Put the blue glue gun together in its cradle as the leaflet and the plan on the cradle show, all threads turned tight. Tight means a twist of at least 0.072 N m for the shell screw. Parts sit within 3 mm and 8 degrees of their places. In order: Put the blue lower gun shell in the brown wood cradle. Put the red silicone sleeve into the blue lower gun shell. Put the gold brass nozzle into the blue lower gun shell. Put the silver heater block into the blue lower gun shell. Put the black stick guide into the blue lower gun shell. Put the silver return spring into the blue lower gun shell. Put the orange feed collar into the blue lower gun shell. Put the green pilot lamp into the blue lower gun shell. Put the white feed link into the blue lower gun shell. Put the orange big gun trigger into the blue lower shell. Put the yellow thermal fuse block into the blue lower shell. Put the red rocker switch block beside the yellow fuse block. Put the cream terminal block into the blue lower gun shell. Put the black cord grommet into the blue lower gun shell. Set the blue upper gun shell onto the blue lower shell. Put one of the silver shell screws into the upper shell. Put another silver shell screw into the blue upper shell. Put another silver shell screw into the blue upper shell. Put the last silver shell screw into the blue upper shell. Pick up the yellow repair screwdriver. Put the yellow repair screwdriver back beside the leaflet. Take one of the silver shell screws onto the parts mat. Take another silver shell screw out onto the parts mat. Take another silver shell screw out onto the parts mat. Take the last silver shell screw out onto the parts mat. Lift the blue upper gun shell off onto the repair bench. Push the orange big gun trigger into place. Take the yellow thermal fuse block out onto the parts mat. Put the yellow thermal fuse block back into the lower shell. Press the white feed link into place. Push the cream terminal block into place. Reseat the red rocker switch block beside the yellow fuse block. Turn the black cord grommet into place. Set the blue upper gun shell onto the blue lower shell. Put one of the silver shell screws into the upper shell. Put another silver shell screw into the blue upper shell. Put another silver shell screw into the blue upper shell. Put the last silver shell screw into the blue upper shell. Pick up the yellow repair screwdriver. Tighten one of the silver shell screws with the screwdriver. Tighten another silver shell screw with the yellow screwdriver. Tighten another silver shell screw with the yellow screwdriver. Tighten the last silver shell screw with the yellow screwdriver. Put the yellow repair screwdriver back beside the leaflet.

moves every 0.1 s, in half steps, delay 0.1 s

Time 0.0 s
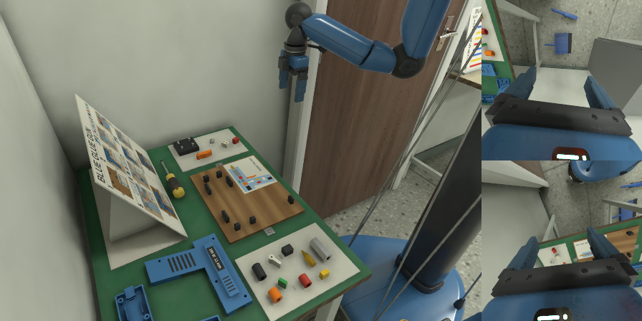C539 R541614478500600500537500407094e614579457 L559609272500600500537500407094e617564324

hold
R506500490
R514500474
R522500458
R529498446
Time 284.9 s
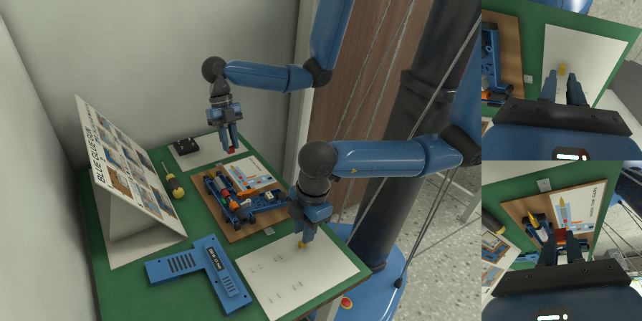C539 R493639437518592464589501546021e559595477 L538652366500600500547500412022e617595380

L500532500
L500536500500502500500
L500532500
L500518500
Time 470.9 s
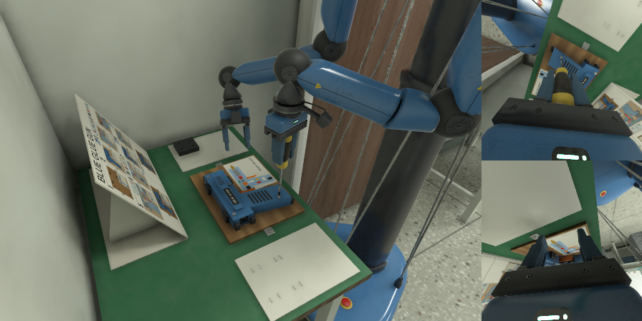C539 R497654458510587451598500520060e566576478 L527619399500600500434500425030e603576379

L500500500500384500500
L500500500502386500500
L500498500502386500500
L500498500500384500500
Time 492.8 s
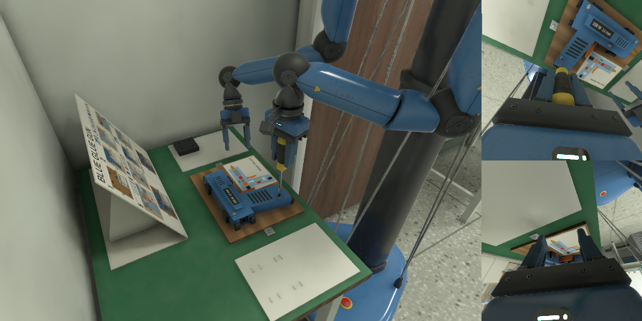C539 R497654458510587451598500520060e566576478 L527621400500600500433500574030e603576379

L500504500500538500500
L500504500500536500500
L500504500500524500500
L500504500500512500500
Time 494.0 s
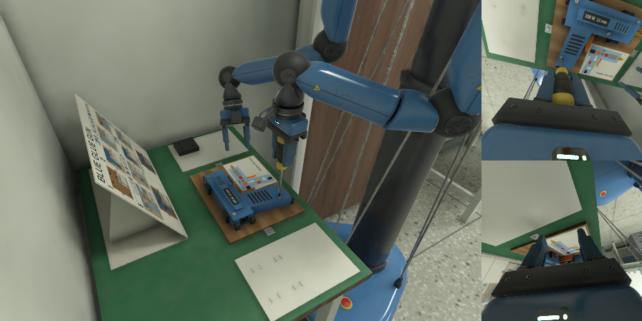C539 R497654458510587451598500520060e566576478 L526620399500600499446501584030e602576379

hold
hold
L500490500500454502500
L500482498500408502500
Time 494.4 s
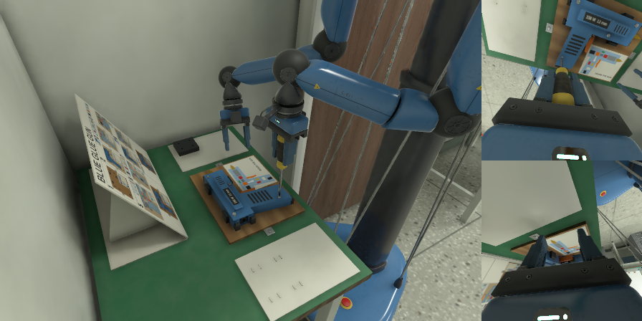C539 R497654458510587451598500520060e566576478 L526620400500600499441501581030e602576379

L498486498500394500500
L494496498500392500500
L490500494500392500500
L484500492502394500500
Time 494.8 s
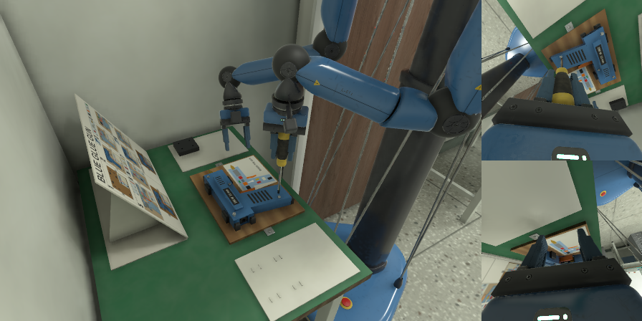C539 R497654458510587451598500520060e566576478 L526617399500600499401500512030e602576380

L478498490502394500500
L474498486500394500500
L472500484500392500500
L470500484500394500500
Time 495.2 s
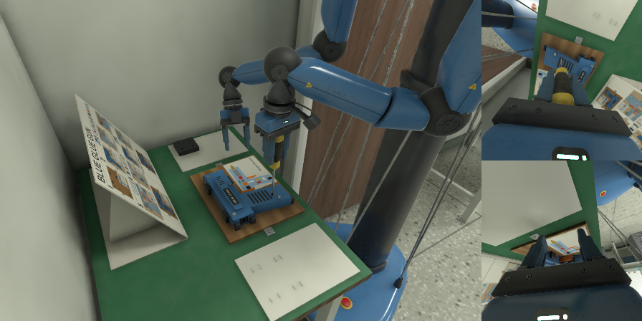C539 R497654458510587451598500520060e566576478 L520617396500600500424500435030e598575380

L466498482500394500500
L464498480500392500500
L464500480500392500500
L464498482500394502500
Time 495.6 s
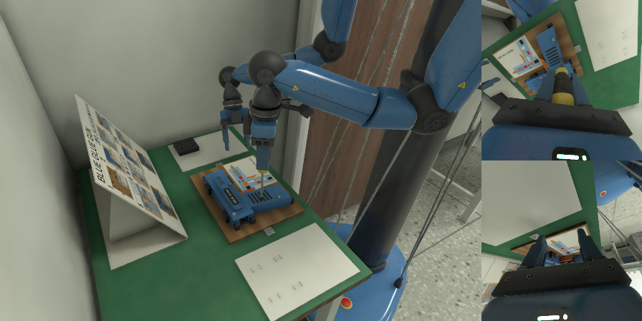C539 R497654458510587451598500520060e566576478 L513617392500600500496500400030e591574381

L464498482500394502500
L466500480500394500500
L466498482500394500500
L468498482500392500500
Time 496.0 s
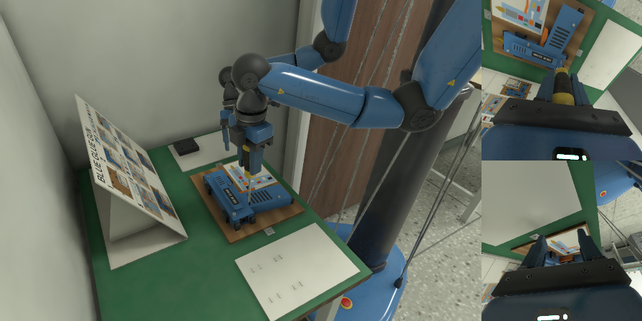C539 R497654458510587451598500520060e566576478 L505618388500600500570500429030e584573381

L472498484500392500500
L474498486500394500500
L478500488500394500500
L482500490500394502500
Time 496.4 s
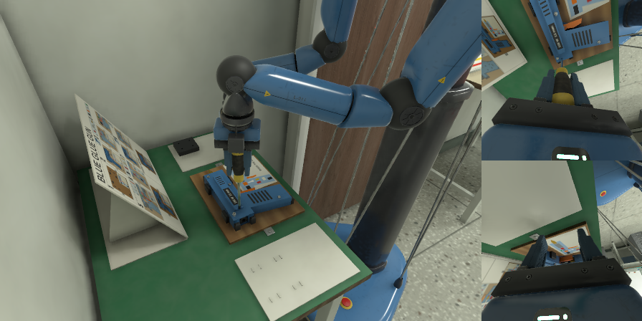C539 R497654458510587451598500520060e566576478 L498617384500600500600500503030e578571380

L490502494500392502500
L494506496500392500500
L496504498500394500500
L500500500500400500500
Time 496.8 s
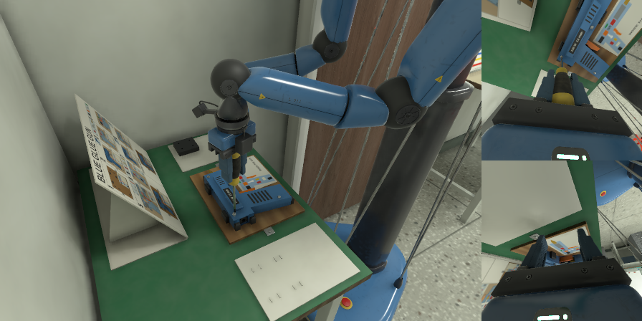C539 R497654458510587451598500520060e566576478 L496619383500600500565500576030e575570380

L502498500500440500500
L500500500500480500500
L500500500
hold
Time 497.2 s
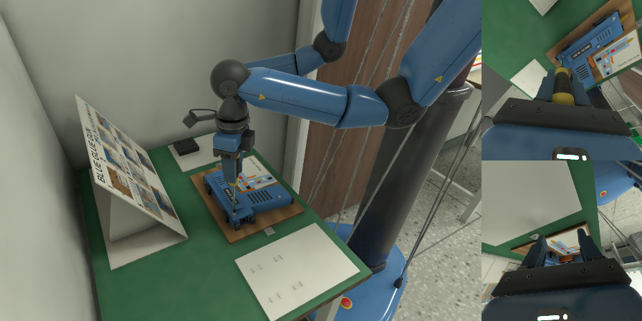C539 R497654458510587451598500520060e566576478 L496619383500600500533500594030e575570380

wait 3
L500508500
L500516502500508500500
L500512502500548500500
L500506500500592500500
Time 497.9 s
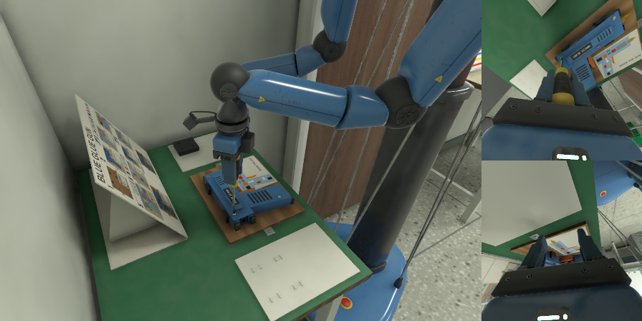C539 R497654458510587451598500520060e566576478 L496620383500600500535500594030e575570380

L500506500500610500500
L500506500500614500500
L500506500500616500500
L500506500500614500500
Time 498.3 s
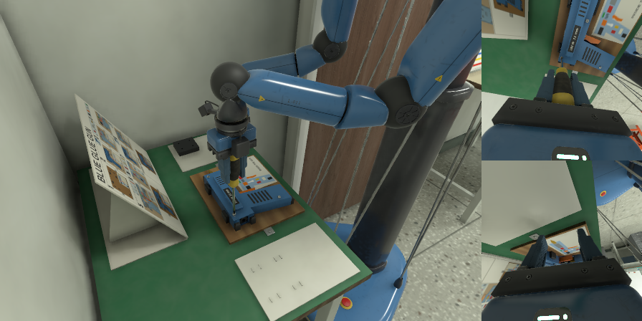C539 R497654458510587451598500520060e566576478 L496620383500600500591500543030e575570380

L500506500500614500500
L500506500500616500500
L500506500500616500500
L500506500500614500500
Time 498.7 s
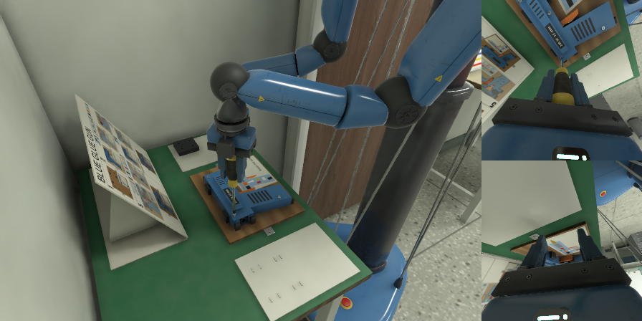C539 R497654458510587451598500520060e566576478 L496620383500600500591500458030e575570380

L500506500500614500500
L500506500500616500500
L502506500500616500500
L502506500500614500500
